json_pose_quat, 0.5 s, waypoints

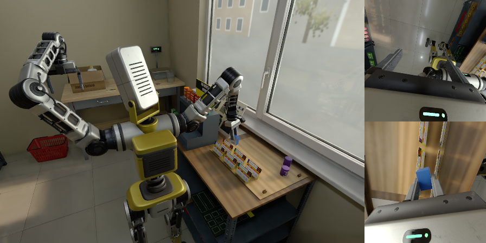R 78 -565 196, -22 -9 -97, -36 93 -1, 29. L 272 298 584, 0 0 -100, 0 -100 0, 110. Base. Camera -731 174 874, 80 -37 -48, -42 -91 0
{"right": {"position": [0.078, -0.565, 0.196], "rotation": [0.116, 0.179, -0.977, 0.026], "gripper": 0.029}, "left": {"position": [0.272, 0.298, 0.584], "rotation": [0.000, -1.000, 0.000, 0.000], "gripper": 0.110}, "base": [0.000, 0.000, 0.000]}

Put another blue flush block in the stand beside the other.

{"right": {"position": [0.199, -0.461, 0.195], "rotation": [0.097, 0.550, -0.827, 0.064], "gripper": 0.018}, "left": {"position": [0.271, 0.298, 0.584]}}
